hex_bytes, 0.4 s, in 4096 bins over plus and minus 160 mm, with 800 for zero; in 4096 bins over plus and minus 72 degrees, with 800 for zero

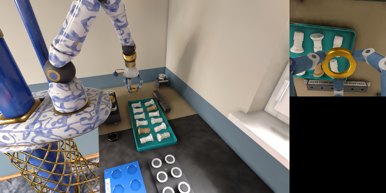R -87 432 785, 1 100 -1, 20 1 98, 50, tips 0 -30 145, 29 18 146, -29 18 145. Base. Camera 1354, -1 53 85, 100 3 0

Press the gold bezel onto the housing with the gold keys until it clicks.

7FD7FE894800800800C028007F280680180D8027F17EF804800800800
